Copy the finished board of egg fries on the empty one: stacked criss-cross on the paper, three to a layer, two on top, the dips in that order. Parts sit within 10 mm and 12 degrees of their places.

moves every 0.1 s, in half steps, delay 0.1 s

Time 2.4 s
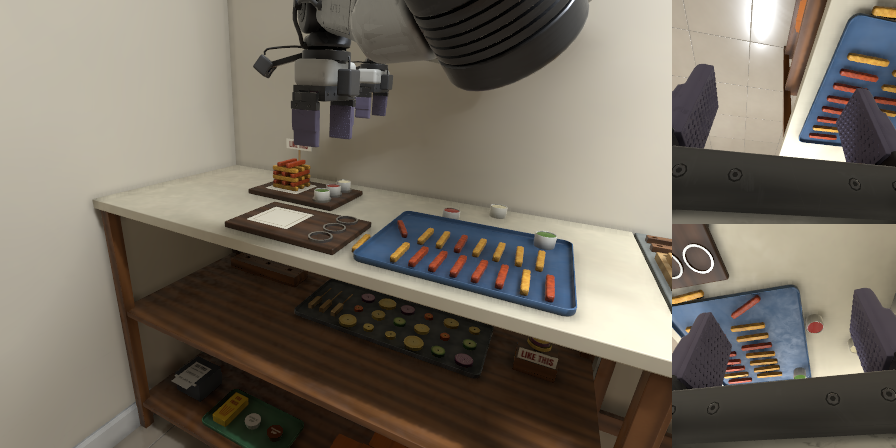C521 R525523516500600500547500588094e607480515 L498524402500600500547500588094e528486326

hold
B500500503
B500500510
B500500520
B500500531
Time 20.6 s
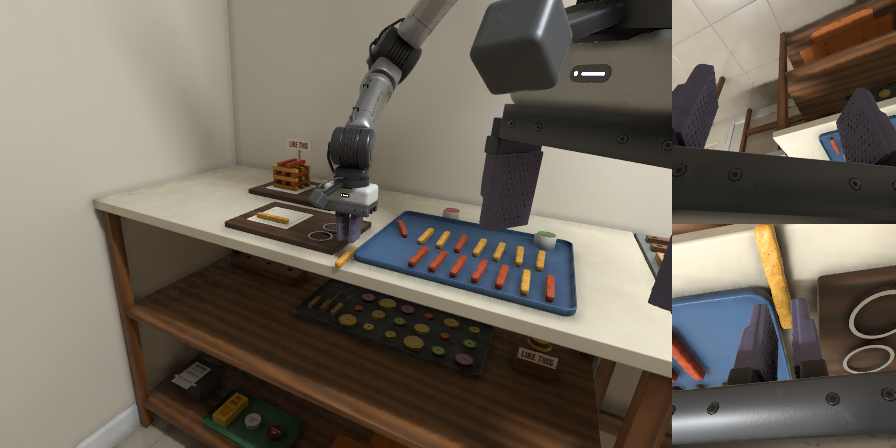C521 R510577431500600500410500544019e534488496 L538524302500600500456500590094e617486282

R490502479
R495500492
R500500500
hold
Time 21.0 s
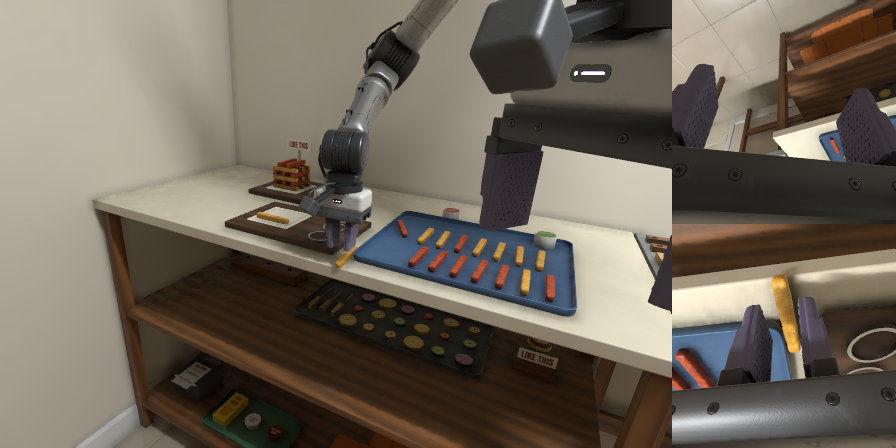C521 R507577424500600500410500543024e532490491 L538524302500600500456500590094e617486282

R500506500
R500532500
R502554500500498500497
R504548500
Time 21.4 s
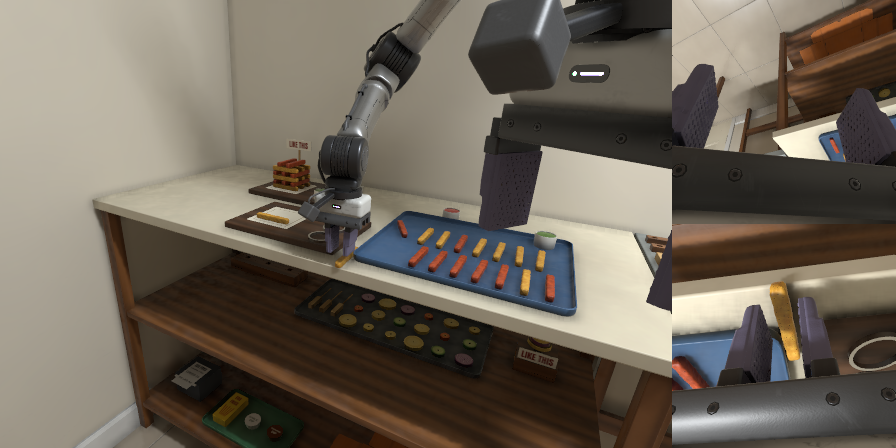C521 R507581424500600500410500543024e533491489 L538524302500600500456500590094e617486282

R502526500
R500508500500500500500
R500502500
hold
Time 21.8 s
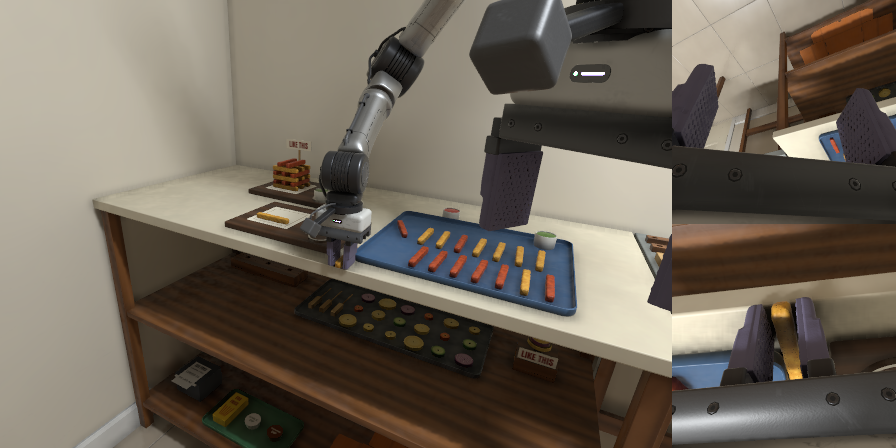C521 R507586424500600500409500542021e534494486 L538524302500600500456500590094e617486282

R498500500500500500497
hold
R500500500500500500497
hold
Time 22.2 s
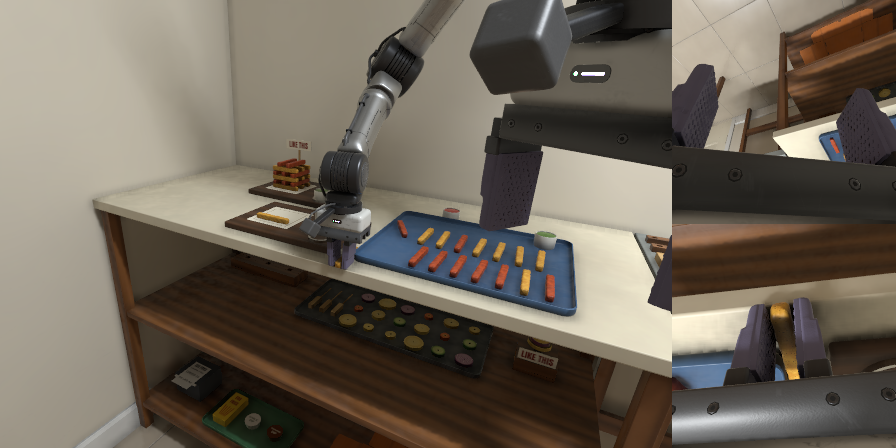C521 R507586424500600500409500542015e534494486 L538524302500600500456500590094e617486282

R500500500500500500497
hold
hold
R500500500500500500497
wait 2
R500482500
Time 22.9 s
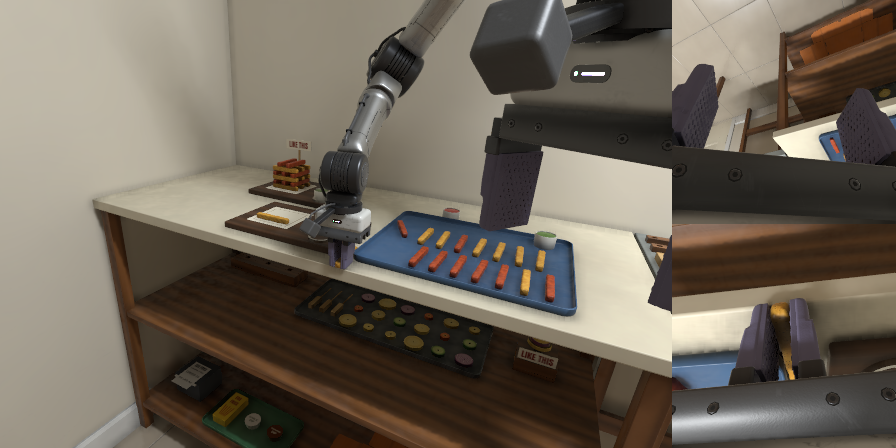C521 R507586424500600500409500542013e534494486 L538524302500600500456500590094e617486282

R500464502500498500500
R493454511500490500500
R488456519500478500500
R481468532500468500500
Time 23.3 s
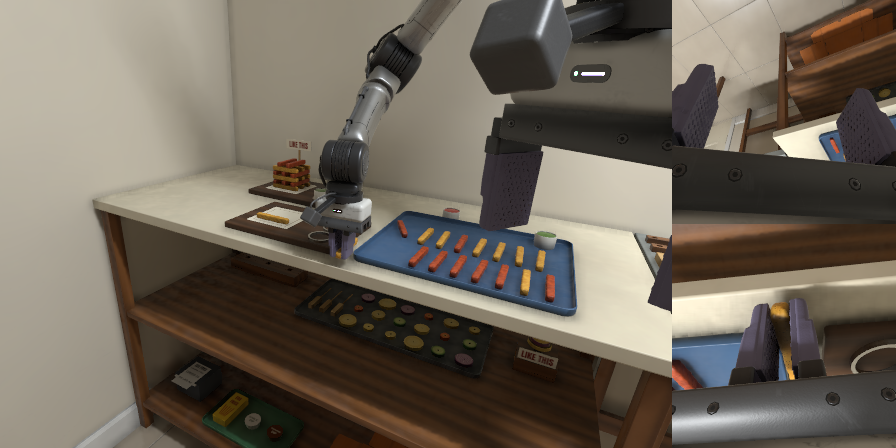C521 R507580425500600500408500539013e533491489 L538524302500600500456500590094e617486282

R474482543500464500500
R471490547500464500500
R471494547500462500500
R471498549500462498500
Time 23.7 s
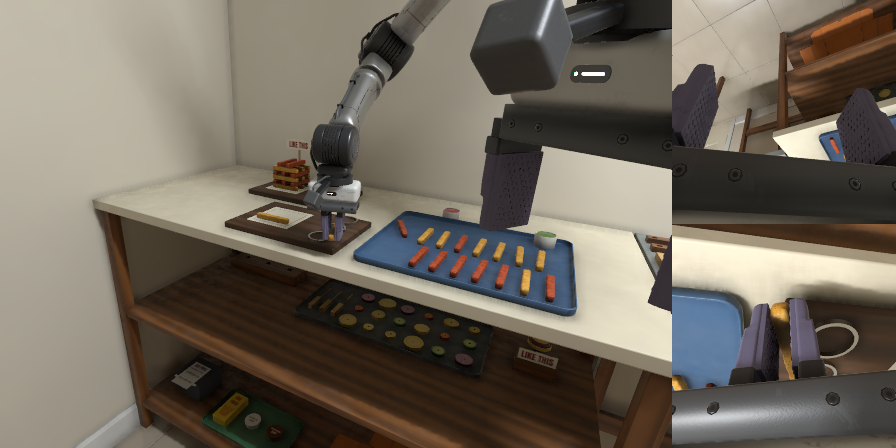C521 R502575433500600500401500515013e529484496 L538524302500600500456500590094e617486282

R471498549500462500500
R471498549500462500500
R473498547500462500500
R471498547500462500500
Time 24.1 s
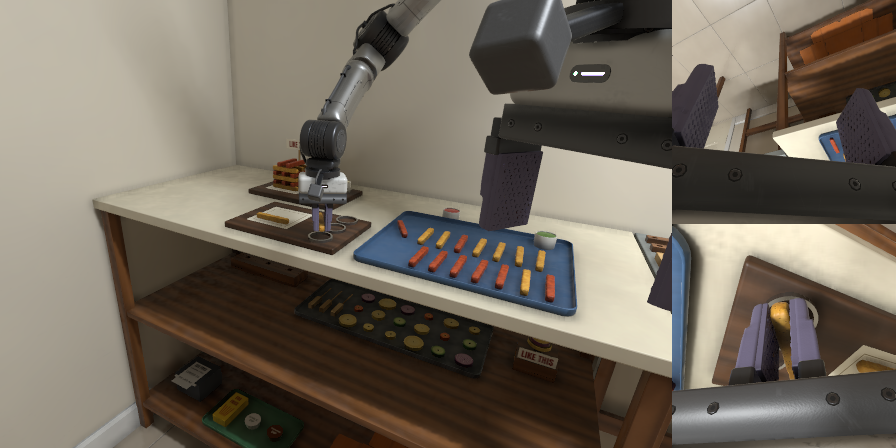C521 R496575444500600500401500487013e526479501 L538524302500600500456500590094e617486282

R469498550500462500500
R471498549500462500500
R471500549500462500500
R471500547500462500500e487478509
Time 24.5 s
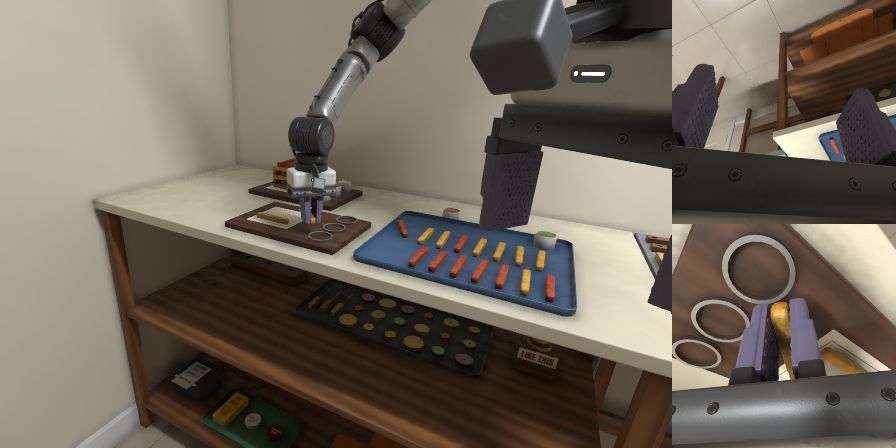C521 R489574454500600500408500460013e525474504 L538524302500600500456500590094e617486282

R471500547500464500500
R469500548500464502500
R473502549500462500500
R471502547500462500500
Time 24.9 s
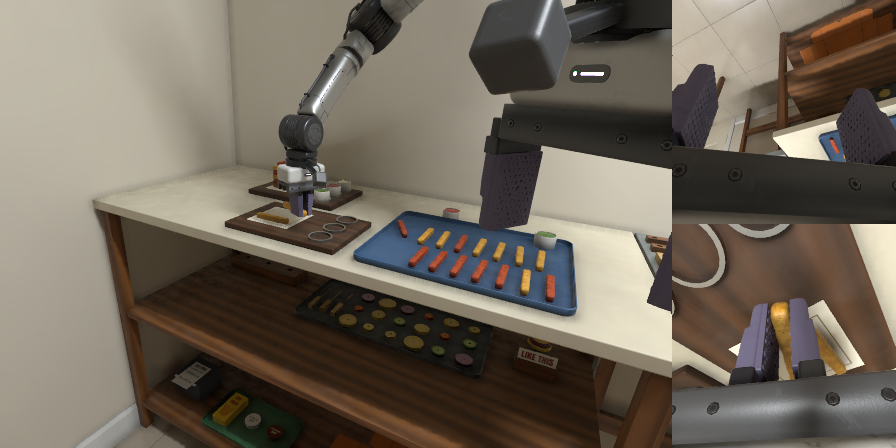C521 R483575464500600500423500436013e522470506 L538524302500600500456500590094e617486282

R471502547502462500500
R474502543502462500500
R480502536500464500500
R486500522500476500500
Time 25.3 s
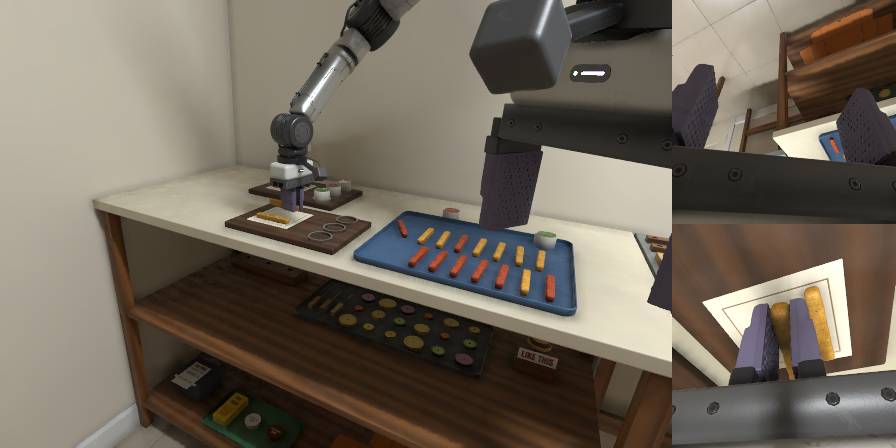C521 R477575474500600500444500417013e522468506 L538524302500600500456500590094e617486282

R495500509
hold
hold
R500522500
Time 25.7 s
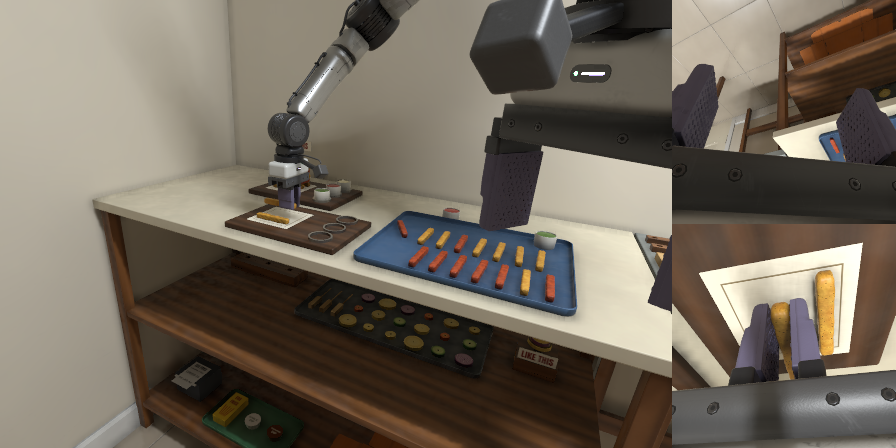C521 R476575477500600500453500412013e521468506 L538524302500600500456500590094e617486282

R502540498
R504538498
R502520500500500500511
R498508502
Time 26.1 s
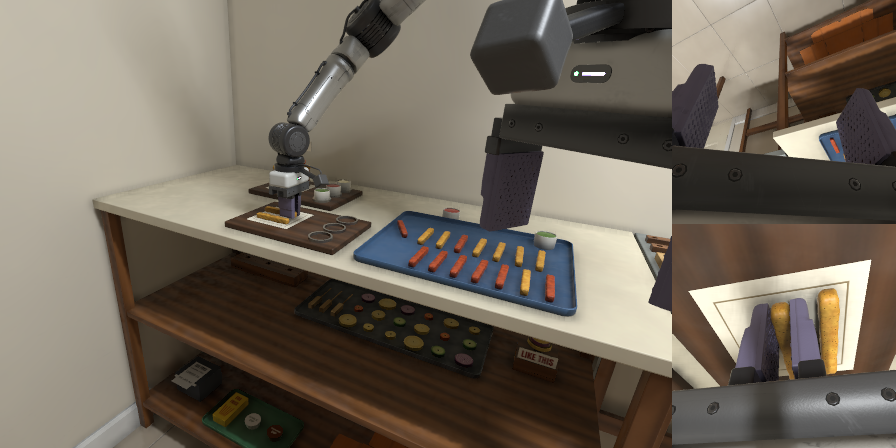C521 R476581477501600500453500412013e522473502 L538524302500600500456500590094e617486282

hold
hold
hold
hold
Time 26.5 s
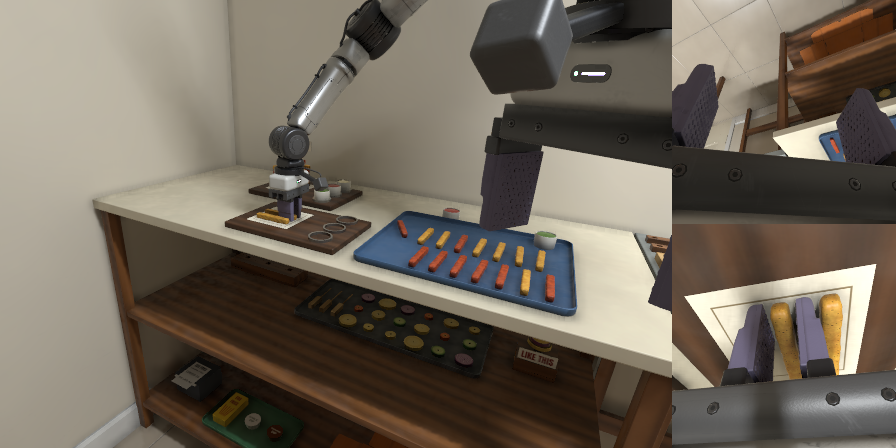C521 R476582477500600500452500412024e522473502 L538524302500600500456500590094e617486282

hold
hold
R502480500
R506460499500504500500
R526456497500518500500
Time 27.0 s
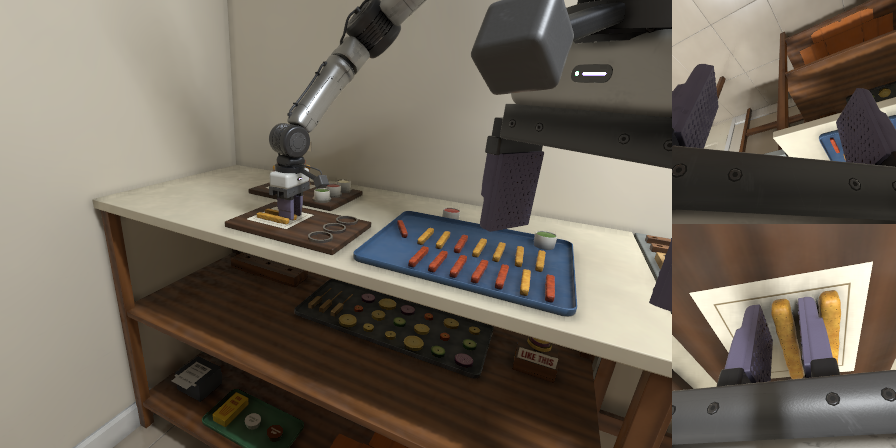C521 R476579477500600500452500412024e522472503 L538524302500600500456500590094e617486282

R549468491500532500500
R567484485500538500500
R571494482500538500500
R571500484500538500500
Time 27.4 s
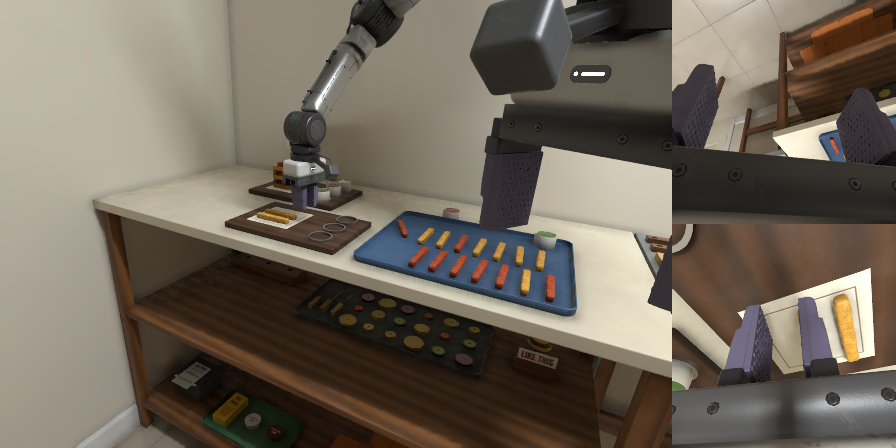C521 R487574475500600500434500425024e524466511 L538524302500600500456500590094e617486282

R571504484498540500500
R571504486498540500500
R571502484500540500500
R573502484500538498500
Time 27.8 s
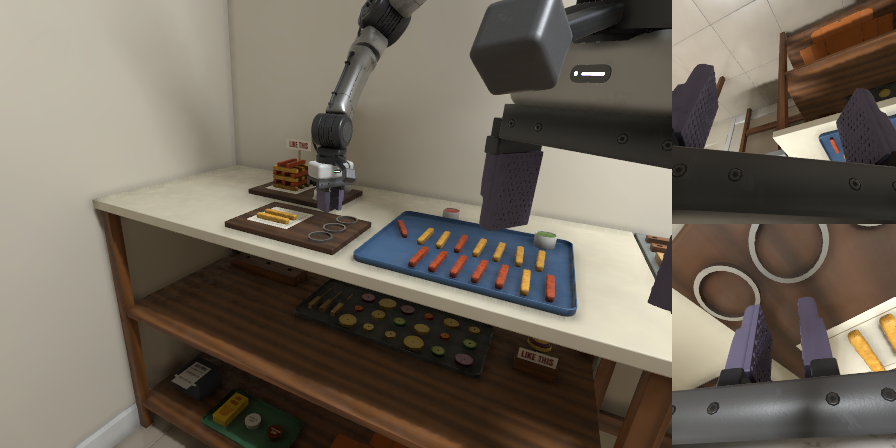C521 R502574471500600500415500447024e529465516 L538524302500600500456500590094e617486282

R571502484500538498500
R571504486500538500500
R571504484500540500500
R573502484500540500500
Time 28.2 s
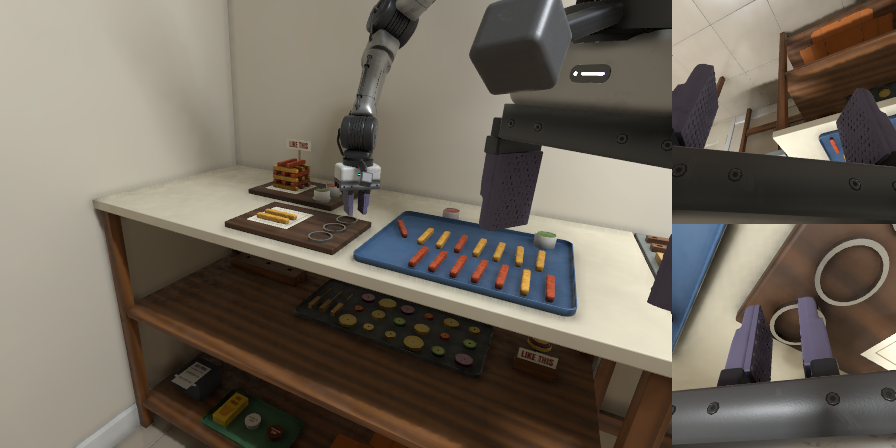C521 R517575468500600500404500473024e535467519 L538524302500600500456500590094e617486282

R573502484500538500500
R571504484500538500500
R571504484500538500500
R571502486500538500500e529514505
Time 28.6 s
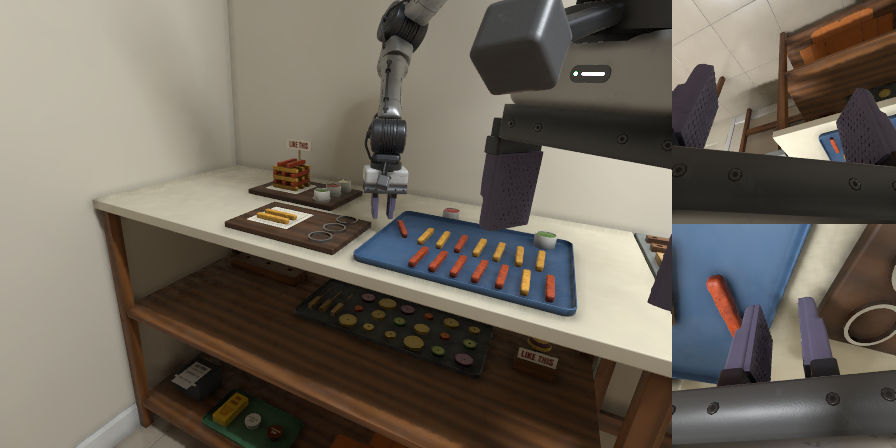C521 R533575465500600500400500501024e542470521 L538524302500600500456500590094e617486282

R573502486500540500500
R571502484500540500500
R569502485500538498500
R561502485500538500500
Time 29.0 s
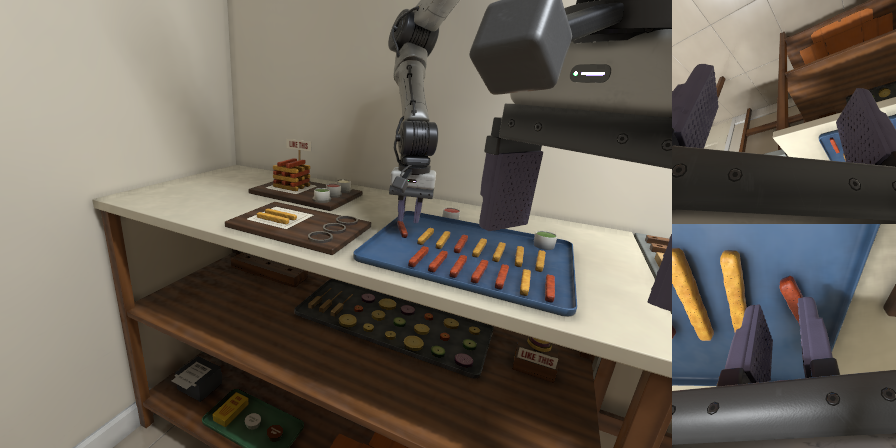C521 R548575462500600500405500530024e549474522 L538524302500600500456500590094e617486282

R549502491500536500500
R529502493500522500500
R508500499500508500500
R498500500
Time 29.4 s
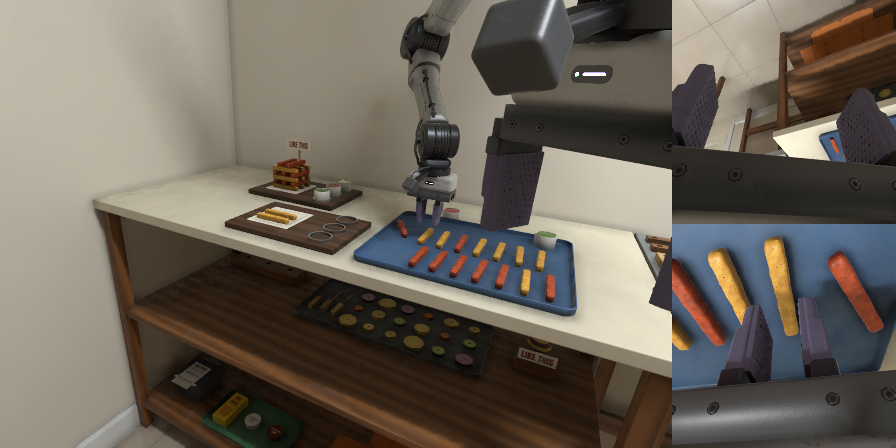C521 R557576460500600500413500549024e556477522 L538524302500600500456500590094e617486282

hold
R500506500
R500532498
R500554498500500500497
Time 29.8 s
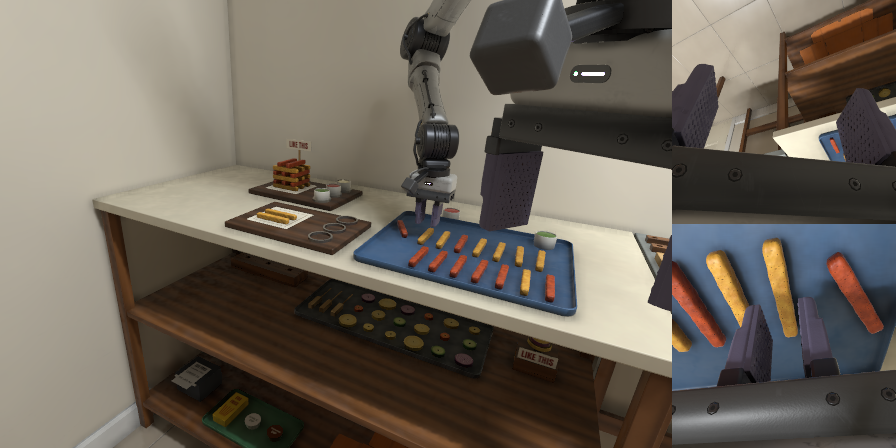C521 R556577460500600500413500549024e556477522 L538524302500600500456500590094e617486282

R502548498
R500526500
hold
hold
